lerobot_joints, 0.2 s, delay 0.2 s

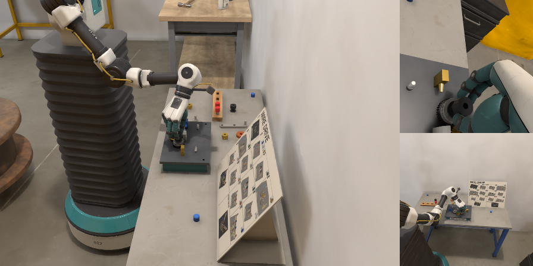R joints 30 1 67 -35 -108 101, 479 -346 910, -2 1 -100, -35 -94 0, 20, tips 15 29 124, 24 64 125, 6 64 125, -10 43 56, -22 42 51. Torso joints 443. Base. Camera 761 -1449 1696, -15 81 -57, 98 18 0
{"j1.pos": 30.1, "j2.pos": 1.3, "j3.pos": 66.8, "j4.pos": -35.1, "j5.pos": -108.0, "j6.pos": 101.5, "grip.pos": 21, "thumb_x.pos": 15.4, "thumb_y.pos": 28.9, "thumb_z.pos": 124.0, "index_x.pos": 24.4, "index_y.pos": 64.3, "index_z.pos": 125.1, "middle_x.pos": 5.8, "middle_y.pos": 64.0, "middle_z.pos": 124.7, "ring_x.pos": -10.1, "ring_y.pos": 43.4, "ring_z.pos": 55.6, "little_x.pos": -22.0, "little_y.pos": 41.9, "little_z.pos": 51.0, "t1.pos": 443.2, "forward.pos": 0.0, "left.pos": 0.0, "turn_left.pos": 0.0}

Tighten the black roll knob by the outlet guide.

{"j1.pos": 23.9, "j2.pos": 1.3, "j3.pos": 76.7, "j4.pos": -36.2, "j5.pos": -99.8, "j6.pos": 84.6, "grip.pos": 29, "thumb_x.pos": 15.2, "thumb_y.pos": 24.5, "thumb_z.pos": 124.1, "index_x.pos": 24.3, "index_y.pos": 69.1, "index_z.pos": 125.2, "middle_x.pos": 5.8, "middle_y.pos": 68.3, "middle_z.pos": 124.8, "ring_x.pos": -10.3, "ring_y.pos": 43.7, "ring_z.pos": 55.4, "little_x.pos": -21.6, "little_y.pos": 41.9, "little_z.pos": 51.0, "t1.pos": 443.2, "forward.pos": 0.0, "left.pos": 0.0, "turn_left.pos": 0.0}
